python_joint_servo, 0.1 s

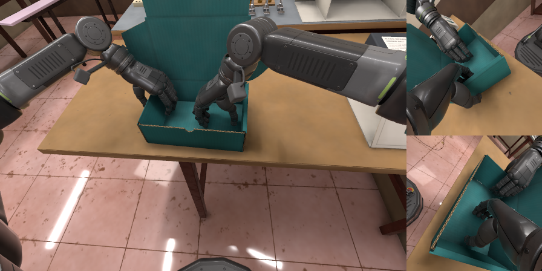R joints 107 -1 -93 70 106 -66 -29, 502 142 805, 3 -21 -98, -12 97 -21, 61, tips 15 9 124, 21 85 125, 4 85 125, -13 85 122, -28 87 110. L joints 86 68 -67 92 116 -78 -61, 495 319 808, -1 0 -100, -14 99 0, 34, tips 15 -26 124, 21 -74 125, 4 -75 125, -12 -72 122, -27 -73 109. Torso joints 139. Base. Head 21 41. Camera 186 32 1203, 53 27 -80, 35 -93 -8
right.servo_j([1.874, -0.017, -1.622, 1.216, 1.858, -1.157, -0.513])
right.gripper.move(0.061)
right.move_thumb(0.015, 0.009, 0.124)
right.move_index(0.021, 0.085, 0.125)
right.move_middle(0.004, 0.085, 0.125)
right.move_ring(-0.013, 0.085, 0.122)
right.move_little(-0.028, 0.087, 0.110)
left.servo_j([1.501, 1.192, -1.167, 1.613, 2.026, -1.367, -1.061])
left.gripper.move(0.034)
left.move_thumb(0.015, -0.026, 0.124)
left.move_index(0.021, -0.074, 0.125)
left.move_middle(0.004, -0.075, 0.125)
left.move_ring(-0.012, -0.072, 0.122)
left.move_little(-0.027, -0.073, 0.109)
torso.move(0.139)
base.move(0.000, 0.000, 0.000)
head.move(0.368, 0.716)

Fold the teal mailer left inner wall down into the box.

right.servo_j([1.873, -0.028, -1.638, 1.210, 1.848, -1.163, -0.508])
right.gripper.move(0.065)
right.move_index(0.021, 0.092, 0.125)
right.move_middle(0.004, 0.085, 0.126)
right.move_ring(-0.013, 0.084, 0.121)
left.servo_j([1.502, 1.191, -1.167, 1.608, 2.022, -1.374, -1.063])
left.gripper.move(0.027)
left.move_thumb(0.015, -0.029, 0.123)
left.move_index(0.021, -0.069, 0.125)
left.move_middle(0.004, -0.072, 0.125)
left.move_ring(-0.012, -0.070, 0.122)
left.move_little(-0.027, -0.070, 0.109)
head.move(0.365, 0.717)
